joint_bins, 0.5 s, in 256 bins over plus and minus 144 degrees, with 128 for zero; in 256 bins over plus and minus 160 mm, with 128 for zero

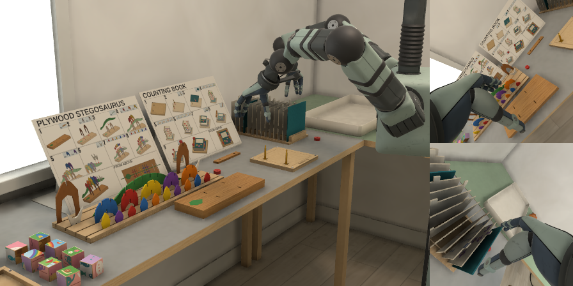R joints 134 23 -3 70 69 -39 35, 465 -529 199, -2 8 -100, -37 -93 -7, 81, tips 12 -11 103, 20 89 104, 6 89 105, -8 34 55. L joints 147 39 55 117 50 -10 -34, 482 131 266, 1 0 -100, -91 41 -1, 81, tips 13 10 103, 18 -89 104, 3 -89 105, -11 -90 102. Torso joints 649. Base. Camera 144 1756 694, 26 -92 -30, -96 -27 0

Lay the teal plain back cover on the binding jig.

123 125 122 125 128 121 139 255 128 128 128 128 128 128 128 128 128 128 128 128 128 128 128 128 128 128 128 255 128 128 128 128 128 128 128 128 128 128 128 128 129 128 128 128
